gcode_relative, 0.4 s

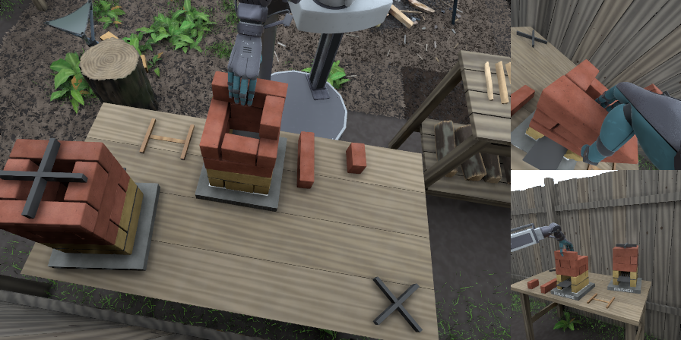R 486 -382 349, -1 0 -100, 94 -34 -1, 79, tips 8 1 122, 21 95 122, 4 95 123, -13 96 119, -29 95 102. Base. Camera 1034 -498 990, -42 12 -90, 18 98 4

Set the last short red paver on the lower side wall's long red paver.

G91 G1 X0.4 Y-0.2 Z29.1 A0.0 B0.0 C0.0 S69.9
M100 (thumb) 6.5 4.0 0.8
M100 (index) 0.1 -5.0 0.6
M100 (middle) 0.2 -5.9 -0.1
M100 (ring) -0.4 -6.5 0.8
M100 (little) 1.2 -4.0 2.2
